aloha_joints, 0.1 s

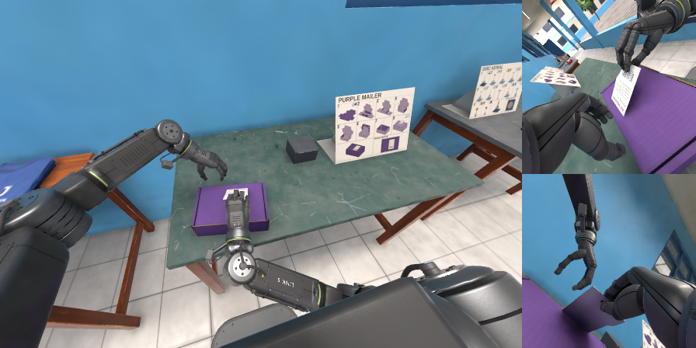R joints 3 12 -57 117 -81 -70 70, 449 -29 923, 85 -19 -50, 49 -6 87, 0, tips 13 37 104, 18 45 105, 4 45 105, -10 44 102, -24 42 92. L joints 77 21 -80 64 110 -72 -66, 564 29 914, 0 0 -100, 22 98 0, 43, tips 12 -12 105, 18 -67 105, 3 -68 105, -11 -68 102, -23 -70 92. Torso joints 705. Base. Camera 130 -21 1374, 65 -19 -74, -27 -96 0
[1.339, 0.372, -1.394, 1.125, 1.921, -1.258, -1.153, 0.54, 0.012, -0.012, 0.105, 0.018, -0.067, 0.105, 0.003, -0.068, 0.105, -0.011, -0.068, 0.102, -0.023, -0.070, 0.092, 0.059, 0.206, -0.998, 2.049, -1.420, -1.222, 1.221, 0.00, 0.013, 0.037, 0.104, 0.018, 0.045, 0.105, 0.004, 0.045, 0.105, -0.010, 0.044, 0.102, -0.024, 0.042, 0.092, 0.705, 0.000, 0.000, 0.000]

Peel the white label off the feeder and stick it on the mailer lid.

[1.329, 0.366, -1.404, 1.173, 1.902, -1.225, -1.107, 0.54, 0.012, -0.011, 0.105, 0.018, -0.067, 0.105, 0.003, -0.068, 0.105, -0.011, -0.068, 0.102, -0.023, -0.069, 0.092, 0.034, 0.224, -1.027, 1.994, -1.511, -1.232, 1.329, 0.01, 0.013, 0.044, 0.101, 0.017, 0.036, 0.101, 0.003, 0.042, 0.103, -0.011, 0.043, 0.101, -0.024, 0.042, 0.092, 0.705, 0.000, 0.000, 0.000]
